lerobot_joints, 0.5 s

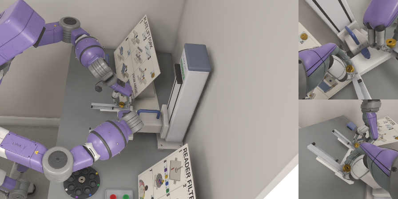R joints 113 26 -80 69 111 -72 -57, 579 -34 905, 0 0 -100, -8 100 0, 23, tips 15 28 124, 23 66 125, 6 66 125, -10 40 66. L joints 110 41 -81 107 49 -78 66, 579 106 906, 0 -1 -100, -100 3 0, 23, tips 15 -28 124, 24 -65 126, 6 -65 125, -10 -40 66. Torso joints 365. Base. Camera 503 -811 2026, 14 64 -76, 99 -5 14
{"right_j1.pos": 112.5, "right_j2.pos": 26.2, "right_j3.pos": -79.9, "right_j4.pos": 68.6, "right_j5.pos": 110.9, "right_j6.pos": -71.5, "right_j7.pos": -57.2, "right_grip.pos": 24, "right_thumb_x.pos": 14.9, "right_thumb_y.pos": 27.6, "right_thumb_z.pos": 124.3, "right_index_x.pos": 23.3, "right_index_y.pos": 65.5, "right_index_z.pos": 125.3, "right_middle_x.pos": 5.9, "right_middle_y.pos": 65.7, "right_middle_z.pos": 125.4, "right_ring_x.pos": -9.9, "right_ring_y.pos": 40.3, "right_ring_z.pos": 66.1, "left_j1.pos": 110.2, "left_j2.pos": 40.8, "left_j3.pos": -81.1, "left_j4.pos": 106.9, "left_j5.pos": 49.5, "left_j6.pos": -77.7, "left_j7.pos": 66.3, "left_grip.pos": 24, "left_thumb_x.pos": 15.2, "left_thumb_y.pos": -27.5, "left_thumb_z.pos": 124.3, "left_index_x.pos": 24.1, "left_index_y.pos": -65.1, "left_index_z.pos": 125.7, "left_middle_x.pos": 5.8, "left_middle_y.pos": -65.2, "left_middle_z.pos": 125.4, "left_ring_x.pos": -9.8, "left_ring_y.pos": -39.9, "left_ring_z.pos": 66.4, "t1.pos": 365.3, "forward.pos": 0.0, "left.pos": 0.0, "turn_left.pos": 0.0}

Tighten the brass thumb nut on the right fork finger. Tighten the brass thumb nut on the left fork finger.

{"right_j1.pos": 112.8, "right_j2.pos": 23.1, "right_j3.pos": -79.1, "right_j4.pos": 62.9, "right_j5.pos": 112.9, "right_j6.pos": -77.4, "right_j7.pos": -66.3, "right_grip.pos": 2, "right_thumb_x.pos": 18.6, "right_thumb_y.pos": 59.2, "right_thumb_z.pos": 112.1, "right_index_x.pos": 21.5, "right_index_y.pos": 49.8, "right_index_z.pos": 119.9, "right_middle_x.pos": 5.9, "right_middle_y.pos": 51.5, "right_middle_z.pos": 119.6, "right_ring_x.pos": -9.9, "right_ring_y.pos": 40.3, "right_ring_z.pos": 61.9, "left_j1.pos": 109.5, "left_j2.pos": 38.4, "left_j3.pos": -80.2, "left_j4.pos": 106.8, "left_j5.pos": 46.5, "left_j6.pos": -84.3, "left_j7.pos": 73.8, "left_grip.pos": 3, "left_thumb_x.pos": 17.0, "left_thumb_y.pos": -49.6, "left_thumb_z.pos": 117.4, "left_index_x.pos": 21.9, "left_index_y.pos": -53.6, "left_index_z.pos": 122.3, "left_middle_x.pos": 5.9, "left_middle_y.pos": -54.0, "left_middle_z.pos": 121.3, "left_ring_x.pos": -9.8, "left_ring_y.pos": -40.0, "left_ring_z.pos": 62.3, "t1.pos": 364.9, "forward.pos": 0.1, "left.pos": 0.1, "turn_left.pos": 0.0}
